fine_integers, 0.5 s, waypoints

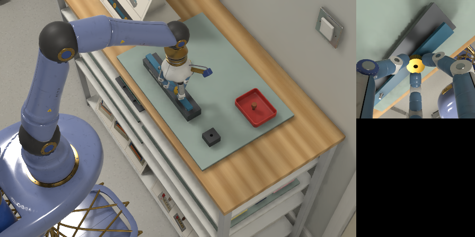R 477 -78 942, -1 0 -100, -100 -10 1, 21, tips 0 -19 146, 16 9 146, -16 9 146. Base. Camera -114 -894 2412, 31 42 -85, 79 -62 -3
47716,-7849,94183,23201,-21087,-46,2113,0,-1853,14586,1649,928,14608,-1591,892,14554,0,0,0

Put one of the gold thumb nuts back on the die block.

47795,-7943,94212,18985,-24976,-71,612,0,-1554,14485,1315,634,14497,-1323,683,14456,2,-3,0
